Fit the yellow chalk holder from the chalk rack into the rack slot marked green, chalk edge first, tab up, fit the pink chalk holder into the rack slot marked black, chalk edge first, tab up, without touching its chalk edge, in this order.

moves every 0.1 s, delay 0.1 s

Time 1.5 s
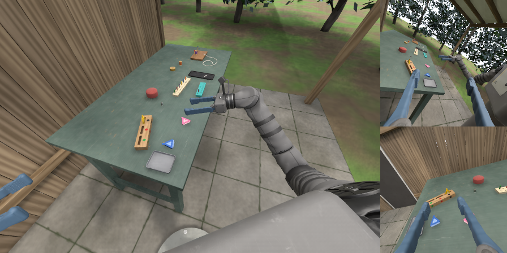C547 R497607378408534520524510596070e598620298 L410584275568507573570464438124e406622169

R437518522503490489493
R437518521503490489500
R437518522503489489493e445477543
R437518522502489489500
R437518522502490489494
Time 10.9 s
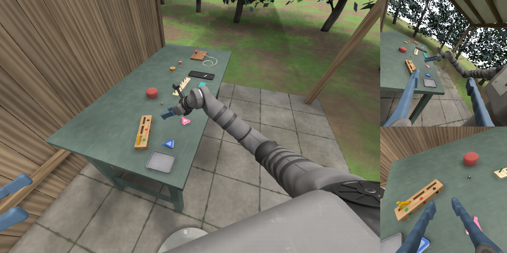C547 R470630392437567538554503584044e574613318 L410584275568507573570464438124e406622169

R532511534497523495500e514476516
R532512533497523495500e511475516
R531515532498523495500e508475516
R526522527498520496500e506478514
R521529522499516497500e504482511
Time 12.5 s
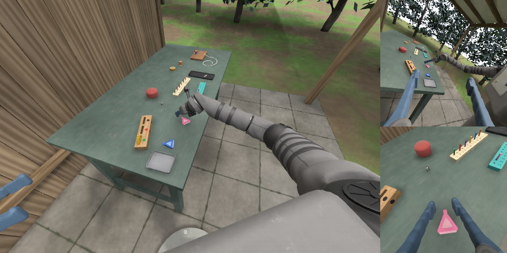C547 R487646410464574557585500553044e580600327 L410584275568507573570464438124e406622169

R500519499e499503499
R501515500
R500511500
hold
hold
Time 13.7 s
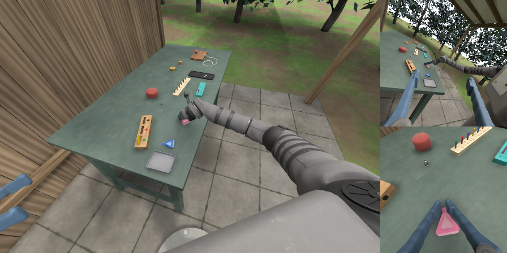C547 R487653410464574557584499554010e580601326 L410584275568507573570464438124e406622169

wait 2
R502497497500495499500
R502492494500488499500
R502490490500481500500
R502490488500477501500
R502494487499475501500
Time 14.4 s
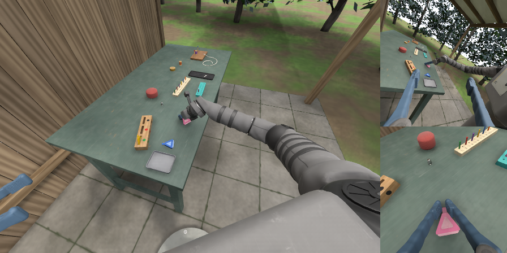C547 R488652408459575553578499562010e583600326 L410584275568507573570464438124e406622169

R502496486499474501500
R502498486499474501500
R502499486500474500500
R502499485500474500500
R503499485500474500500
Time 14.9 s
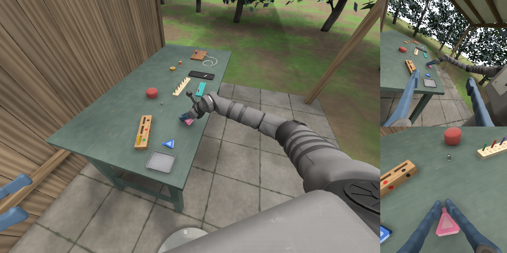C547 R488650402443575535552499586010e590595327 L410584275568507573570464438124e406622169

R503499485500474501500
R503499485500474501500
R503499485499474501500
R503499485499474500500
R503500485500473500500
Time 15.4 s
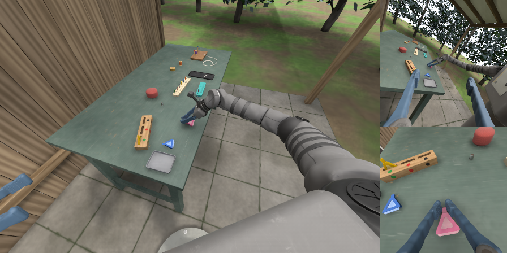C547 R490650396434574512518499598010e590592328 L410584275568507573570464438124e406622169

R503499485500473500500
R503499485500474500500
R504499485500474500500
R505501485500474500500
R504503485500474500500
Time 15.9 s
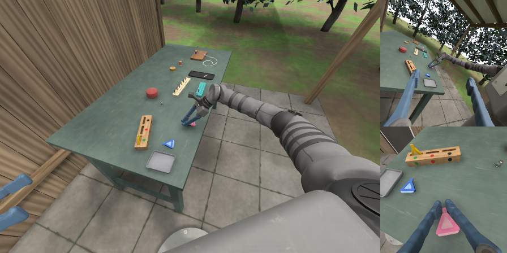C547 R491650390434574488481500598010e584588332 L410584275568507573570464438124e406622169

R504507487500476500500
R503508489500480500500
R502508493500487500500
R502507496500493499517
hold
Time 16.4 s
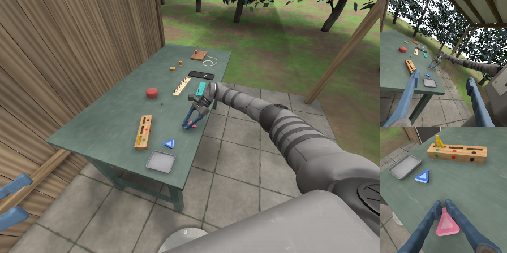C547 R493652385441574468452499588010e573585336 L410584275568507573570464438124e406622168

hold
hold
hold
hold
hold
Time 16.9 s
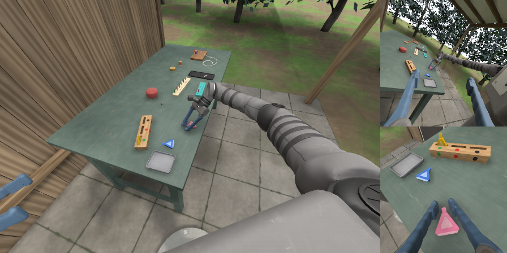C547 R493653385442574467450499587027e572585337 L410584275568507573570464438124e406622168

hold
R505486502500500500511
R510471505500501500518
R512459507500505497500
R511461506500510494500
R504472503500515491500
R500484501501520491500
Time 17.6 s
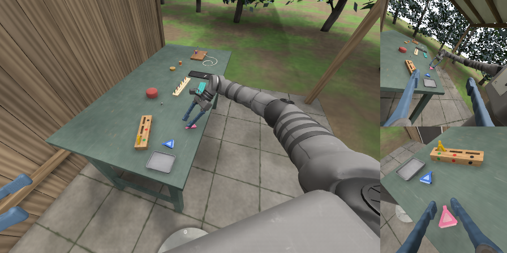C547 R496642387443576470454501589044e578580337 L410584275568507573570464438124e406622168

R497492500502523492500
R497496500503524494500
R496497500504525496500
R496497500505525497500
R497497500505525498500
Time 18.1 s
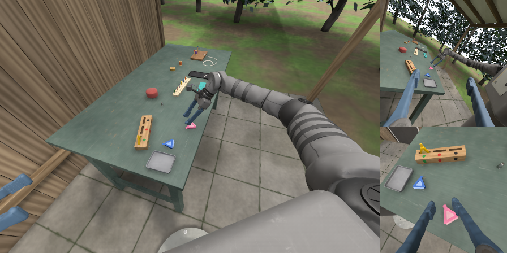C547 R496638387445583489483501599045e589579334 L410584275568507573570464438124e406622169

R498497501505525499500e519508488
R499499501505525500500
R498498502506526500500
R499498502506526501500
R499498501506526501500
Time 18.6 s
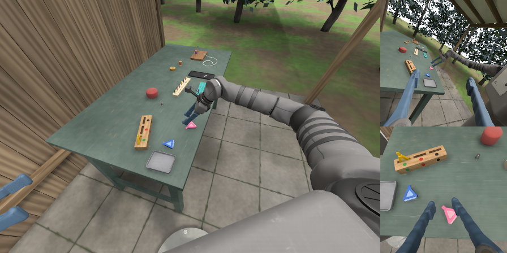C547 R495638388448584515519494598045e597581330 L410584275568507573570464438124e406622169

R499498501505525501500
R500498502505525501500
R500499502505525501500
R500499502506525502500
R500498501505524502500
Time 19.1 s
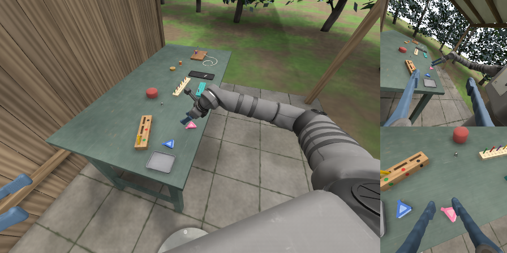C547 R495637388457582539552487585045e599584328 L410584275568507573570464438124e406622169

R499499501505523502500e490497507
R498499500504521501500e488468519
R499499501504519501500e484439528
R500499501503518501500e477420532
R503500501503519501500e464411530
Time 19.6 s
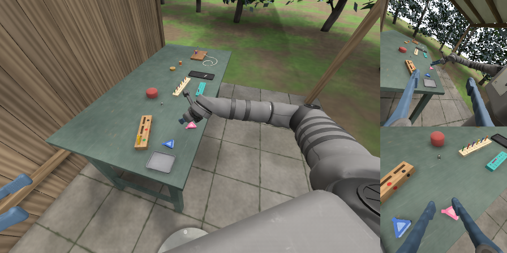C547 R494636388470577556576484563045e594578332 L410584275568507573570464438124e406622169

R505500502503522501500e451413526
R507499503503524501500e444426519
R508499503504526502500e444446513
R506499503504526502500e448467508
R504499501504526502500e453484506
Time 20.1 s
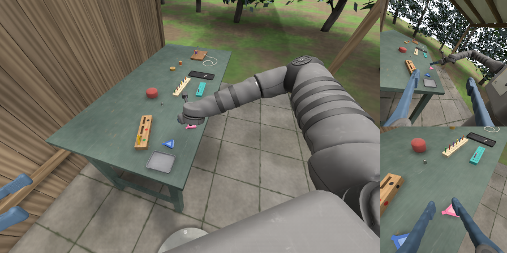C547 R495636389486573566591484538045e577547342 L410584275568507573570464438124e406622169

R503499501504526502500
R502500500504526502500
R502500499503526502500
R501500499503526502500
R502500499503526502500
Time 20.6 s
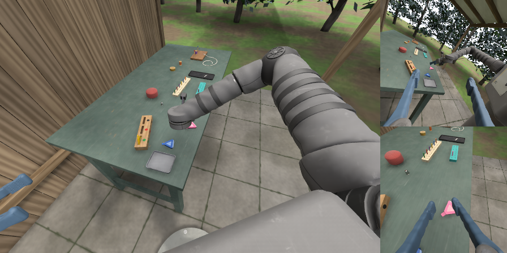C547 R496636390509569571599486501045e560544344 L410584275568507573570464438124e406622169

R502500499503526502500
R502500498503526502500
R502500499503526502500
R502501499503526502500e466504496
R502501499503525503500
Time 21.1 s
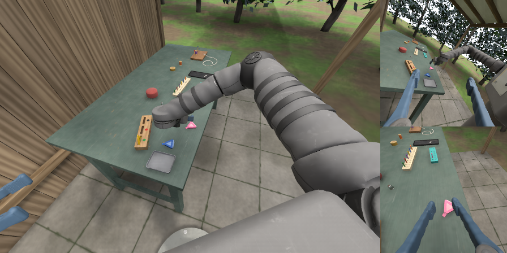C547 R497636389532567567593490465045e546547343 L410584275568507573570464438124e406622169

R501500498503525503500
R501500498503525503500
R501501498503526503500
R501502498503526503500
R501508498502524502500
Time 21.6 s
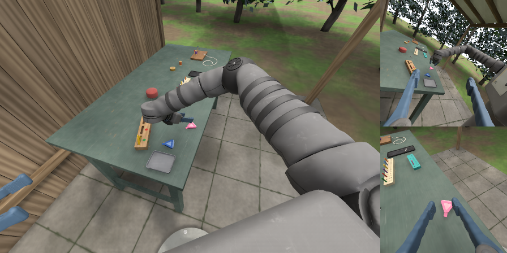C547 R498636389552566554575496434045e535550341 L410584275568507573570464438124e406622168

R501518498502520502500
R501523498502515502500
R501522499501509501500
R500516500
R500511500
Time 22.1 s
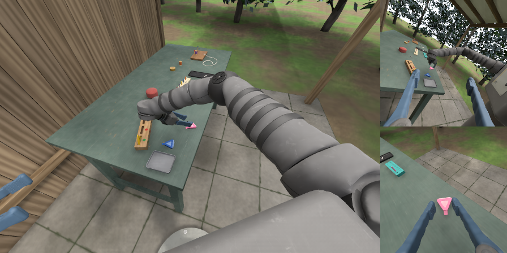C547 R498642388563567540554500416045e526558338 L410584275568507573570464438124e406622168

hold
R500503500
hold
hold
hold
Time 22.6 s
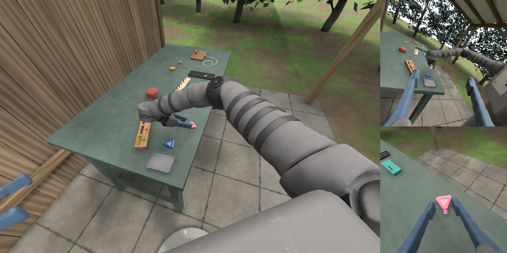C547 R498645388563567539553499415045e525561338 L410584275568507573570464438124e406622168

R501508501500500500485
R501515502501500500478
R501520501
R501519501
R501515500500499500500
